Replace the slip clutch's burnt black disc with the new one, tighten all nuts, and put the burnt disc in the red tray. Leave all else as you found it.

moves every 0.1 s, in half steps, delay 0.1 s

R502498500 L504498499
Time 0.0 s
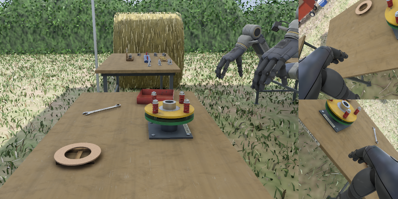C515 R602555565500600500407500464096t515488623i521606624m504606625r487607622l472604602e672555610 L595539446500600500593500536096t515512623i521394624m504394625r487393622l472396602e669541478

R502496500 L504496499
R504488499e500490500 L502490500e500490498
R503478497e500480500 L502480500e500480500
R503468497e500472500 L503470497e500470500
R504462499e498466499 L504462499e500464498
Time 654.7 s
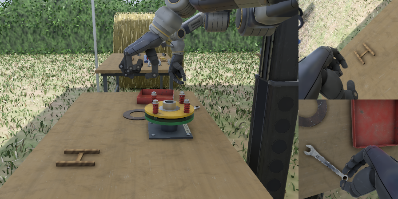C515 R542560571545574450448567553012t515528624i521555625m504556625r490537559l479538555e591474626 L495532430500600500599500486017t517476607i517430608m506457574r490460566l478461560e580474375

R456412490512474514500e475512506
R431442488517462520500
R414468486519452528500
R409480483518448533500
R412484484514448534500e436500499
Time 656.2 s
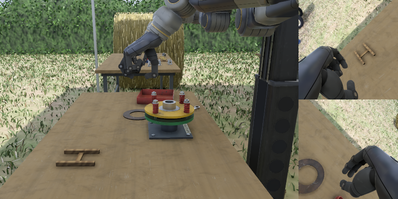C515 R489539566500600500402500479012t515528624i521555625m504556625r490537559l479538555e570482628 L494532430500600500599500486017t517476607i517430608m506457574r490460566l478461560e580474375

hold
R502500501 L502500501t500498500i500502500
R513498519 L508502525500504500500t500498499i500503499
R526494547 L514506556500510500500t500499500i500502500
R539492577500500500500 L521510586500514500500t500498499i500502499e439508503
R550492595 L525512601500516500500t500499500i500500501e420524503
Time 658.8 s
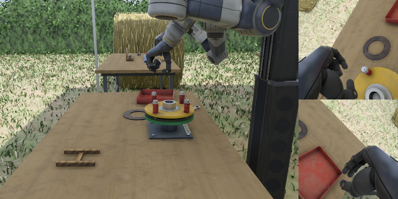C515 R520535626500600500402500479012t515528624i521555625m504556625r490537559l479538555e596535611 L511542510500600500583499445014t517474606i517432608m506457574r490460566l478461560e512480419

L533518603502518501500e473518608
L540526597502518501500e481526599
R503498497 L550536587502518501500e490528595
L558544577503516503500
L565550564505514505500
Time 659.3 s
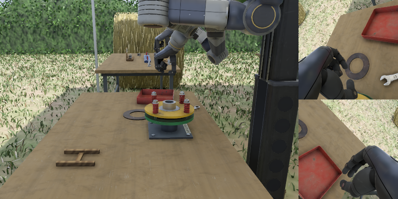C515 R520535626500600500402500479012t515528624i521555625m504556625r490537559l479538555e596534611 L521549538499600500573500431014t517474606i517432608m506457574r490460566l478461560e505485449

L567554556507514504500
L565560548505512503500e516540572
L559566541505510503500e520544567
L544574530505508503500e520550549
L527580516e517552529
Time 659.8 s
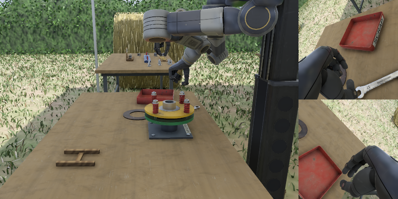C515 R520535626500600500402500479012t515528624i521555625m504556625r490537559l479538555e596535611 L538566554496600504564506423014t517474606i517432608m506457574r490460566l478461560e509498471

L512576505e514546515
L504566499e512540507
L503538497
L501512498
hold
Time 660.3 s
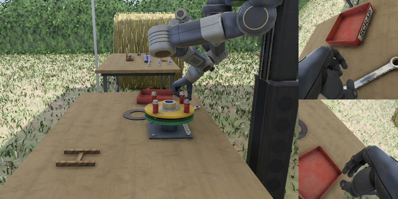C515 R520535626500600500402500479012t515528624i521555625m504556625r490537559l479538555e596534611 L542584556496600505562507422014t517474606i517432608m506457574r490460566l478461560e513509475

hold
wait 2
L501498498
R503496495 L501498496
hold
hold
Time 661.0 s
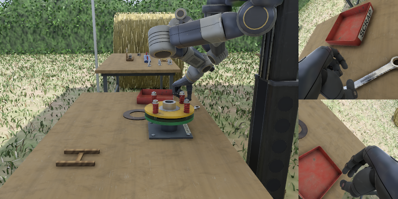C515 R520534626500600500402500479012t515528624i521555625m504556625r490537559l479538555e596534611 L542584556496600505562507422014t517474606i517432608m506457574r490460566l478461560e513509475

hold
L501520498
L503542497
L503550495e509526504
L501548496e510522506
L501544498e511524503
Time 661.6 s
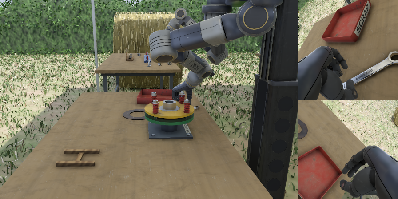C515 R520534625500600500402500479012t515528624i521555625m504556625r490537559l479538555e596534611 L542592555496600505562507422014t517474606i517432608m506457574r490460566l478461560e514513475

L501540498e511524502
L501530498e509518502
L501520498e507514502
L503510497e502506501
L501504498
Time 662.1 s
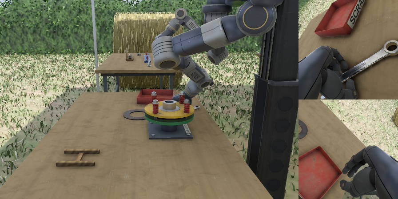C515 R520534625500600500402500479012t515528624i521555625m504556625r490537559l479538555e596534611 L542601555496600505562507422014t517474606i517432608m506457574r490460566l478461560e516519475

hold
Lt500501502
Lt501497502i501504500
Lt501496501i501505500
Li500505500
Li500505500
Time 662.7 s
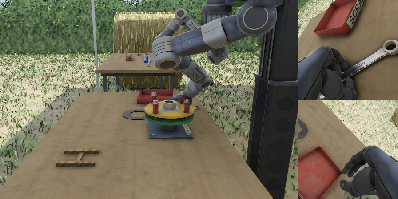C515 R520534625500600500402500479012t515528624i521555625m504556625r490537559l479538555e596534611 L542601555496600505562506422010t517471606i518436608m506457574r490460566l478461560e516518475

Li499500500
Lt500498501i500499500
Lt500497501
Lt500496501
Lt501500500i500502499
Lt501498499i501504498m500500498r500500499l501500499
Lt501496498i501507497m500500497r500500497l501500497
Lt501495499m500500497
Lt501494499i501506498m500500497r500500497l501500497
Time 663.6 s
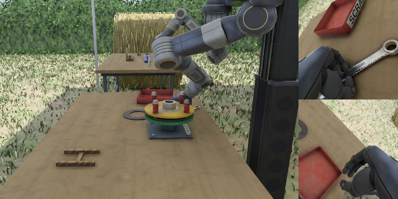C515 R520534626500600500402500479012t515528624i521555625m504556625r490537559l479538555e596534611 L542602555496600505562507422005t517467605i518439607m506457572r490460564l479461558e516519475

L501494498m500500497r500500497l501499497
L500486498m500500497
L500480498t501494498i501506498m500500497r500500497l500500498
L501480498m500500497l500500498
L502480500
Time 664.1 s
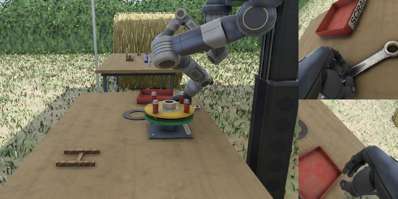C515 R520534626500600500402500479012t515528624i521555625m504556625r490537559l479538555e596534611 L541600555496600505562507422003t518467606i518440607m507457567r490460560l479460554e516518475

L502480500t501492496i501505498m500499498r500499498l500499499
L501486498
L501494498
Lm500499498r500499499l500499499
hold
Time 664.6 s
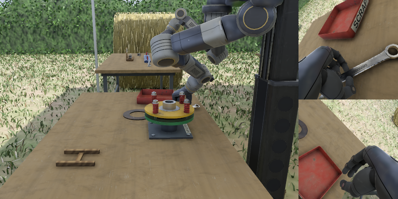C515 R520534626500600500402500479012t515528624i521555625m504556625r490537559l479538555e596534611 L541596555496600505562507422004t518467607i519441607m507456564r490459557l479460552e515516474

Lt501490494i501506498r499499499l500499499
L502496500t501489494i501507498r499499499
hold
L501496498r500499499
Lt501489493
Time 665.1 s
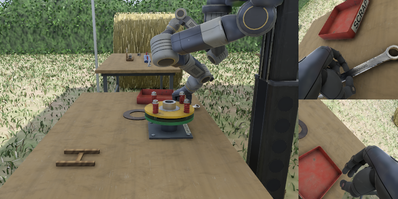C515 R520534626500600500402500479012t515528624i521555625m504556625r490537559l479538555e596534611 L541596555496600505562507422004t517467607i519441607m507455563r490458556l478458551e515516474

hold
hold
L504510499e504502507
L504522499e506508507
L501528498e507514504
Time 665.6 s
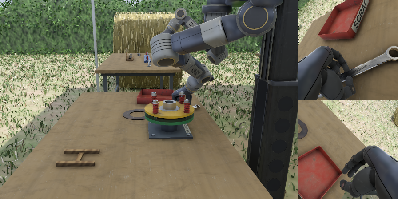C515 R520534625500600500402500479012t515528624i521555625m504556625r490537559l479538555e596534611 L541597555496600505562507422004t517467607i519441607m507455563r490457556l478458551e515516475

L501524498e507514502
L501514498
hold
Li501510495
hold
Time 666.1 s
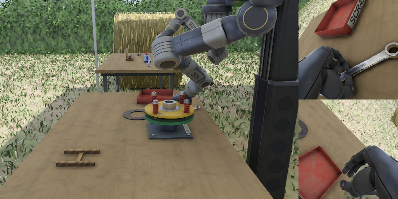C515 R520534625500600500402500479012t515528624i521555625m504556625r490537559l479538555e596534611 L542601555496600506562507422004t517466605i518438609m507455563r490457556l478458551e516518475

L501506498t502493497i501508496
Lt501498499i501503499
Lt500501500i500499500
Lt500502500i500498500
Lt500504502i500497500
Lt500505501i500496500
Lt500507501i499494501m500501505r500502504l501502502
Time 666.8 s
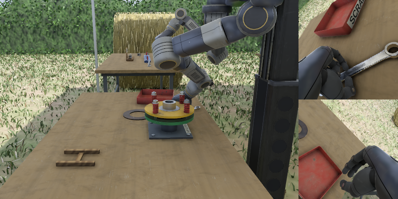C515 R520534626500600500402500479012t515528624i521555625m504556625r490537559l479538555e596534611 L541602555496600505562507422007t517468605i518437608m507455563r490457556l478458551e516519475

Lt500507501i499494500m500502507r500501504l501502505
Lt501506502i499496500m500502508r500502507l500501504
Lt501505502m500500506l500501502
Lt501502502i500501500m500499505r500501505l500501505
Lt500499501i500504499m500499502l501501504
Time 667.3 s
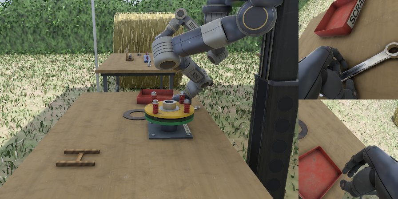C515 R520534626500600500402500479012t515528624i521555625m504556625r490537559l479538555e596534611 L541601555496600505562507422016t517474605i517430608m507457572r490460563l478460555e516519475

L503498495t500495499i501507497m500500498r500499499l501499500
L503482497t501491498i502510496r500500497l501499497
L501466498t500501501i499498501m500500501r500500501l500500501
L501472498r500500502l500500502
Li499494502r500500502l500500502
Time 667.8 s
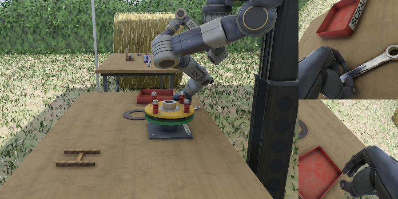C515 R520534626500600500402500479012t515528624i521555625m504556625r490537559l479538555e596534611 L542598555496600505562507422006t517468605i518438605m507456572r490460564l479461557e515517475

Lr500500501l500500501
hold
L502502500
L500512500500506500500e501496504
L500524500500514500500
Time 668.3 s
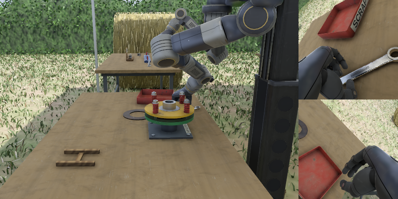C515 R520534625500600500402500479012t515528624i521555625m504556625r490537559l479538555e596534611 L542597555496600505562507422014t517473606i517432607m507456574r490460566l478461559e515517474

L500524500
L501520498
L501510498
L501506498
Lt501501501
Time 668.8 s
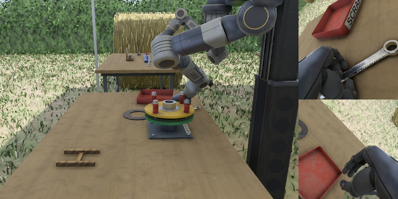C515 R520534625500600500402500479012t515528624i521555625m504556625r490537559l479538555e596534611 L541602555496600505557507418013t517473605i517432607m507456574r490460566l478461559e515517474

hold
Lt501497501i500504500
Li500505500
Lt501496501
Li501505500
Li501505500
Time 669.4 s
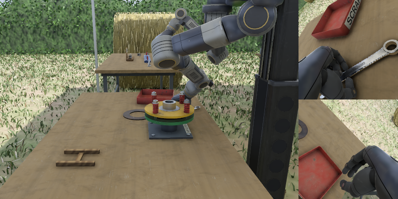C515 R520534625500600500402500479012t515528624i521555625m504556625r490537559l479538555e596534611 L541602555496600505557506418009t517470605i518437608m507456574r490460566l478461559e515517474

Lt501498501i500499500
Lt501501501i500501500
Lt501499500i500503499m500500499r500500499l501500499
Lt501496499i501507497m500500497r500500497l501500497
Lt501495499
L501502498t501494499i501507498m500500497r500500497l501500497
L501494498i501507498m500500497r500500497
L502488500m500500497r500500497l500500498
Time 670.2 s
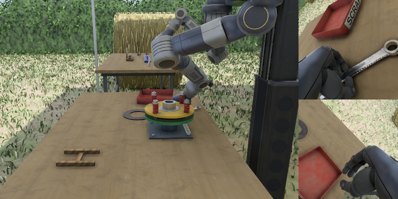C515 R520534625500600500402500479012t515528624i521555625m504556625r490537559l479538555e596534611 L541602555496600505557507418004t518467605i518440607m507456571r490460563l479461556e515518474

L502484500m500500497r500500497l500500498
L502480500t500498499i501504498m500500497r500500497l500499498e495484503
L501478498i501503498r500499499
L501480498
L501486498
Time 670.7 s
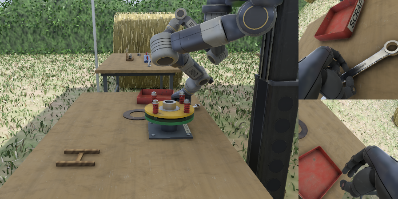C515 R520534626500600500402500479012t515528624i521555625m504556625r490537559l479538555e596534611 L541598555496600505557507418004t518468607i518440608m507456566r490460559l479460553e514515474

Lt500495497i501505498m500500501r499499500l500500501
Lt500494497l500499500
Lt500494496i500506498m500499500r500499499
L502500500t500493496m500499498l500499499
L502510500
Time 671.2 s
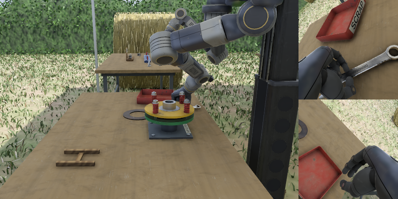C515 R520534626500600500402500479012t515528624i521555625m504556625r490537559l479538555e596534611 L541596555496600505557507418004t517468607i519441607m507456566r490459559l478459553e514514474

L503520497t501492495i501506498m500500498r500499498l500500498
L503524497
L503524497
L501514498e503504505
L501508498t501494497i502510495m500500499r499499499l500499500
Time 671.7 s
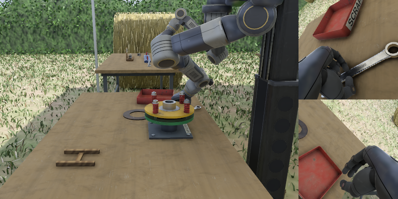C515 R520534625500600500402500479012t515528624i521555625m504556625r490537559l479538555e596534611 L541601555496600505557507418004t517466605i518439609m507455564r490457557l478459551e515518474

L501506498
hold
L501506498t500496499i501507497
Lt500498499i500503499
Lt500501500i500499500
Lt500502501i500498500
Lt500504502i500497500
Lt500505501i500496500
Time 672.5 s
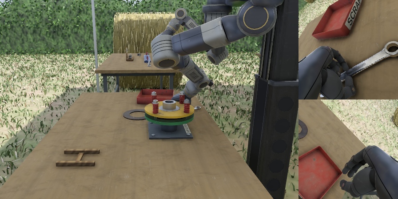C515 R520534625500600500402500479012t515528624i521555625m504556625r490537559l479538555e596534611 L541601556496600506557507418006t517468605i518438608m507455563r489457556l478458551e515517474

Lt500507500i499493500m500501505r500501502l500500502
Lt500508501i499494500m500502507r501503504l501502505
Lt500507502i499495500m500502507r501502507l501503506
Lm499500506r500500504l501501503
Lt500502501i500501499m499499505r500501505l501501504
